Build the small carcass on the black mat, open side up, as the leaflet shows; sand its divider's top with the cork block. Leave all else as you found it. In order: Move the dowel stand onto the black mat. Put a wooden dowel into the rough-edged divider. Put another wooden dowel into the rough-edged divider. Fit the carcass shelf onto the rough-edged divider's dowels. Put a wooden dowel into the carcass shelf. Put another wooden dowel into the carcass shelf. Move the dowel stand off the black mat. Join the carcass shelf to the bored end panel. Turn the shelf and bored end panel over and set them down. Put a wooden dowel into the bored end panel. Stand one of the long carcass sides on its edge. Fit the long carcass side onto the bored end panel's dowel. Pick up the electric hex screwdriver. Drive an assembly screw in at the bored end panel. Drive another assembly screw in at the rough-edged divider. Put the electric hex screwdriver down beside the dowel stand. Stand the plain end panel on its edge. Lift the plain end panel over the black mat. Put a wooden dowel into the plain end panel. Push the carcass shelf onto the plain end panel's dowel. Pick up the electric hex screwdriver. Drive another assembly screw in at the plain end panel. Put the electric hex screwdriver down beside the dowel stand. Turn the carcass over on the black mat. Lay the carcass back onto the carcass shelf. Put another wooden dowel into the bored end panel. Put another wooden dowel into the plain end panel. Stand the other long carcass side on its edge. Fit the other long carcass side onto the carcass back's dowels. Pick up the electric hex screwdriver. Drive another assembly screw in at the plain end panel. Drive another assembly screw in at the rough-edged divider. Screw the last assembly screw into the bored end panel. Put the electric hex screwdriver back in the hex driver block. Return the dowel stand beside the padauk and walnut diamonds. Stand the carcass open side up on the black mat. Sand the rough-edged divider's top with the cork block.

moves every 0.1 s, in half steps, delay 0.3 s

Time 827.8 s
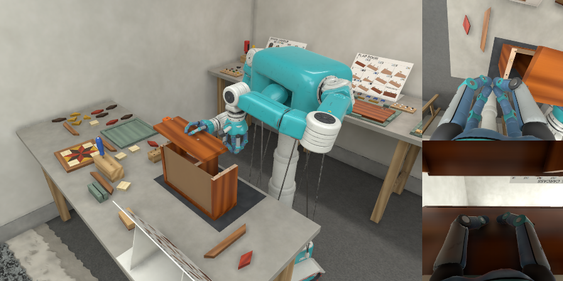C531 R475665531426499433549430448022t500483622i518500622m500518621r482500621e540686633 L516649483501600500404501471005t500509623i509500623m500491623r492500624e571604437

Rt501525484i460501460m502460457r539501463 L477516510500432500500t500495497i492500496m500508496r510500495
R502494501t501525484i460501460m502460457r539501463 L478516513501432502500t500494497i491500496m500510495
Rt501525484i460501460m502460458r539501464 L478516515501432502500i491500495
Rt501525484i460501460m502460458r539501464 L478516513500432500500t500494497
Rt501525484i460501460m502460458r539501464 L480514511500438500500
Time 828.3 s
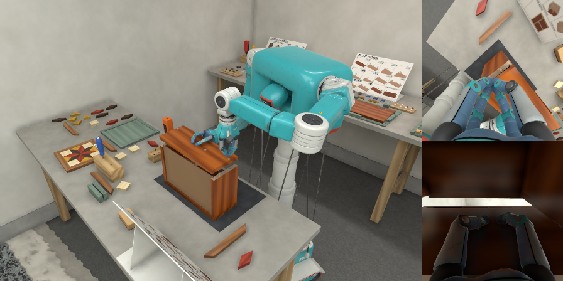C531 R478673530427498432549430448022t500483622i518500622m500518621r482500621e545686632 L510654486501600500442500418001t500507624i507500624m500493625r493500625e566607441

Rt501525484i460501460m502460458r539501464 L485510509499452502500
Rt501525484i460501460m502460458r539501464 L492506506499470502500
Rt501525484i460501460m502460458r539501464 Li492500496m500508495r509500495
Rt501525484i460501460m502460458r539501464 L502498501500498500500t500495497
Rt501525484i460501460m502460457r539501464
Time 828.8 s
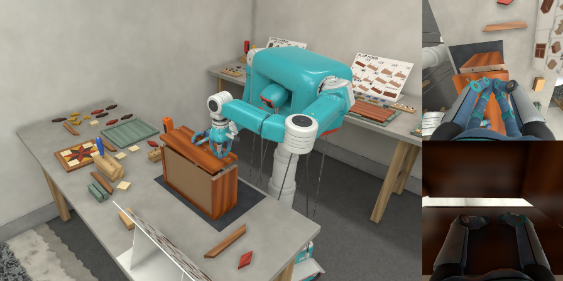C531 R478673530427499432549430448022t500483622i518500622m500518621r482500621e545686632 L504659489500600500493500400001t500507624i507500624m500493625r493500625e561609444

Rt501525484i460501460m502460457r539501464
Rt501525484i460501460m502460457r539501464 Lm500508496r508500495
Rt501525484i460501460m502460457r539501464
Rt501525484i460501460m502460457r539501464 L504496501t500495497i493500496
Rt501525484i460501460m502460458r539501464 Lr508500496
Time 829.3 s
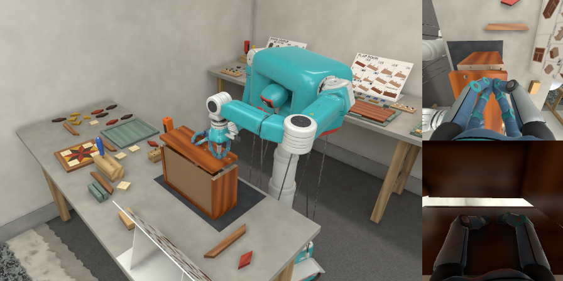C531 R478673530427499432549430448022t500483622i518500622m500518621r482500621e545686632 L504659489500600500496500400001t500507624i507500624m500493624r494500625e561609444

Rt501525484i460501460m502460458r539501464
Rt501525484i460501460m502460458r539501464
Rt501525484i460501460m502460458r539501464
R502496499t501525484i460501460m502460458r539501464 L501504504t500496497m500507496
R504500493498496499500t501525484i460501460m502460458r539501464 L499522512
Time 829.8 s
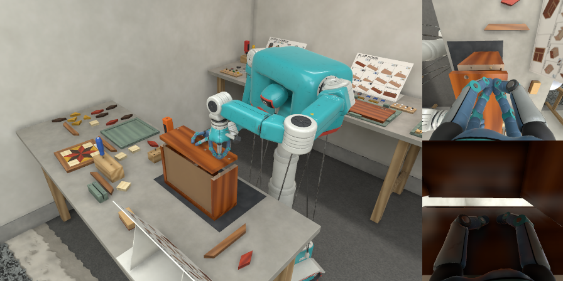C531 R478673530427499432549430448022t500483622i518500622m500518621r482500621e545686632 L504659489500600500496500400001t500507624i507500624m500493624r493500624e561609444

R505506489t501525484i460501460m502460458r539501464 L497538518
R502510494500498500500t501525484i460501460m502460458r539501464 L499540510
R502510499t501525484i460501460m502460458r539501464 L501534502r507500496
R504506501t501525484i460501460m502460458r538501464 L504528501
R504504501t501525484i460501460m502460458r538501464 L504524501
